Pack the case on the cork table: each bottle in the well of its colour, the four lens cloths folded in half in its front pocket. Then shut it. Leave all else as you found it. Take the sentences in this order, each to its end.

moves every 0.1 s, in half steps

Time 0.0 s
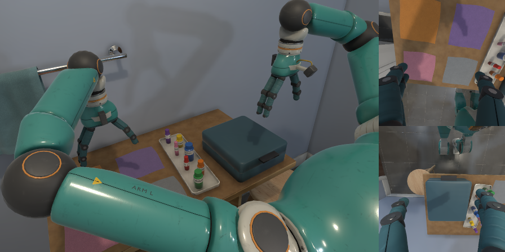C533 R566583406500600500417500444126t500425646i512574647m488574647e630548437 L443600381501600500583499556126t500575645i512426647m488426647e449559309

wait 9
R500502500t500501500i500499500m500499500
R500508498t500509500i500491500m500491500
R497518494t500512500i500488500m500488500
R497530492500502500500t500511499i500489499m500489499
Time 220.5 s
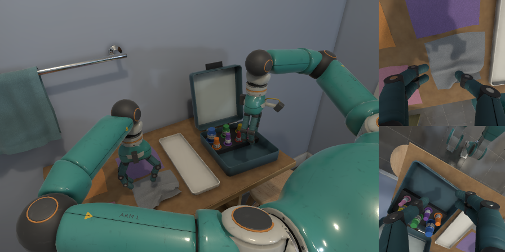C533 R547613411500600500452500412050t500466646i512533647m488533646e611572448 L459632383501600500597499526050t500534645i512467646m488467647e442583311

R451504483500480500500e444500490 L489498493500468502500
R451504483500482502500e452494488 L491498493500470500500e503494490
R451502481500482502500e450498487 L491498493500470500500
R451502481500480502500 L491498493500468500500
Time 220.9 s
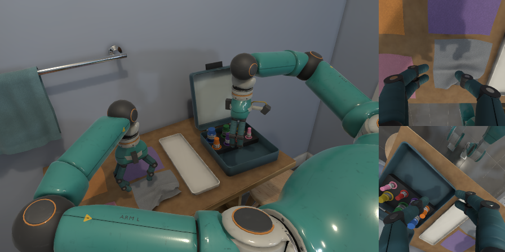C533 R536614407500600500465500406050t500466646i512533647m488533646e599572446 L457631381501600501588499548050t500534645i512467646m488467647e442582309

R451504483500480500500 L491502493500466500500
R449504483500480500500 L491502495500468500500
R449504483500480500500 L491500495500468500500
R451504483500480502500 L491500493500468500500
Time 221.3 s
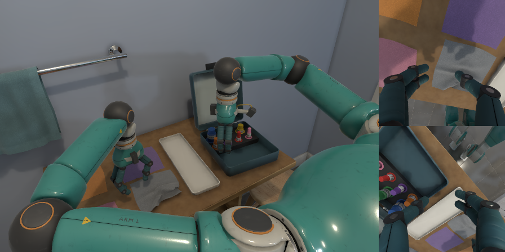C533 R525615403501600500480500402050t500466646i512533647m488533646e588573442 L455631380501600501573499568050t500534645i512467646m488467647e442582307

R451504483500480502500 L491500493500468500500
R451504483500482502500 L491500493500468500500
R451506483502482500500 L489500493500468500500
R453508482502480502500e460496473 L491500493500468500500
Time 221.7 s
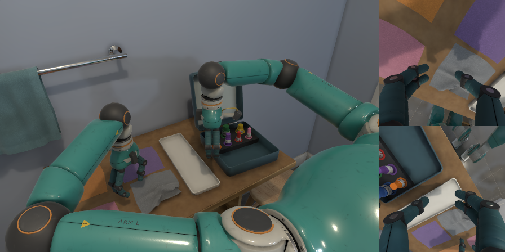C533 R514616399501600501495501400050t500466646i512533647m488533646e577574437 L453631379500600501554499584050t500534645i512467646m488467647e442582305

R455510482502480502500 L491500495500468500500
R455512484504480501500 L491500495500468500500
R455514484506480503500 L491500493500468500500e503488492
R457516484506480503500 L491500493500468500500e503488490
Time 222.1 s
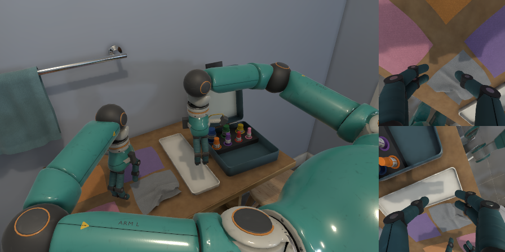C533 R504619396499600504511504401050t500466646i512533647m488533646e569575431 L451631377500600501531499595050t500534645i512467646m488467647e442581304

R459516483506480503500 L491498495500468500500e501496490
R457518484505480503500 L491500495500468500500
R457518484505480503500 L493502495500468500500
R457518484506480503500 L495502497500468500500
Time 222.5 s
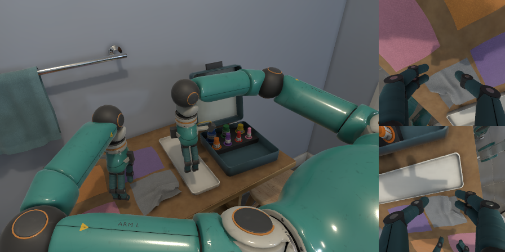C533 R494623392496600508526508404050t500466646i512533647m488533646e562576425 L449632376500600501507499600050t500534645i512467646m488467647e442580302

R457516484506480503500 L498500498500468500500
R460516485506480503500 L500500500500468500500
R460518485506480503500 L500502500500468500500
R459520483505482503500 L500502500500468500500
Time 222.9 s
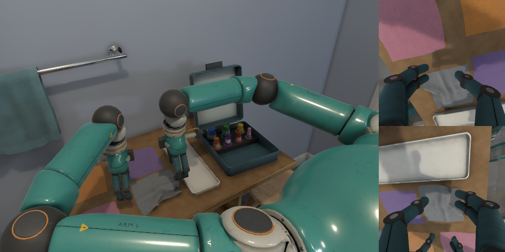C533 R485627389493599511540513409050t500466646i512533647m488533646e555578418 L449632376500600501482499598050t500534645i512467646m488467647e442580302

R464524485505486503500 L500502500500468500500
R472530488504488501500 L500502500500470500500
R479534491502492502500e488508484 L500500500500472500500
R485534492e488512487 L500500500500474500500
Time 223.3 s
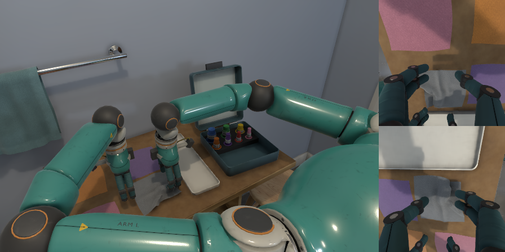C533 R479633387491599513546516413050t500466646i512533647m488533646e551580413 L449632376500600501460499592050t500534645i512467646m488467647e442580302

R491528493 L500502500500480500500
R495522495 L500502500500486500500
R496510499
hold
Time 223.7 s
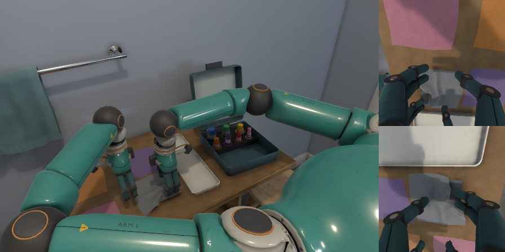C533 R478637386491599513546516413050t500466646i512533647m488533646e550583411 L449632376500600501453499588050t500534645i512467646m488467647e442581302

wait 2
R500502502
R501506504
R501510506
R501512506
